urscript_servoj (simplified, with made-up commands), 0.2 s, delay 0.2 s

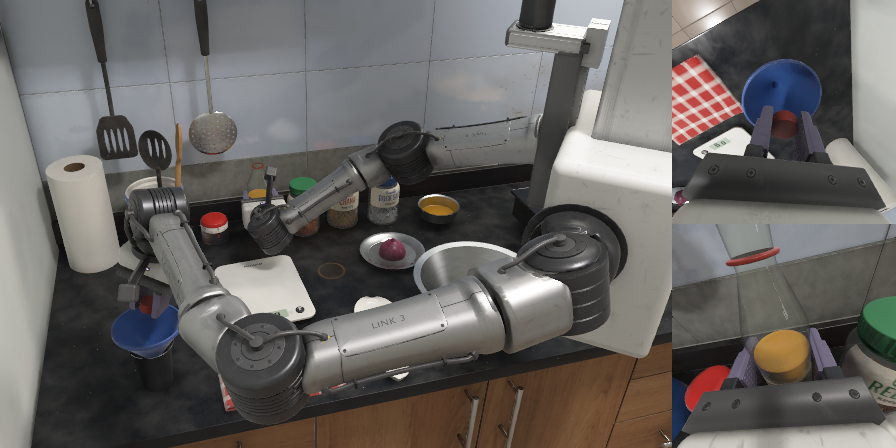R joints 76 2 -117 46 18 -92 -61, 735 -178 91, 62 -78 -11, -78 -62 1, 53. L joints 75 42 -68 82 66 -94 132, 640 315 180, 19 10 -98, 97 12 20, 28. Torso joints 367. Base. Camera 26 929 849, 36 -77 -54, -90 -43 1
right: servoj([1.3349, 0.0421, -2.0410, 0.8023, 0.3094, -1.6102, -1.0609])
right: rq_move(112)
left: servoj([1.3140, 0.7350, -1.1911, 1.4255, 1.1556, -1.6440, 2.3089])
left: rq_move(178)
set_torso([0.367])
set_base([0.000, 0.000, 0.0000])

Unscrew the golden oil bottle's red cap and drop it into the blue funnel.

right: servoj([1.3346, 0.0421, -2.0410, 0.8029, 0.3084, -1.6104, -1.0601])
right: rq_move(125)
left: servoj([1.3108, 0.7346, -1.1916, 1.4207, 1.1525, -1.6396, 2.3057])
left: rq_move(255)
set_base([0.000, 0.000, 0.0001])
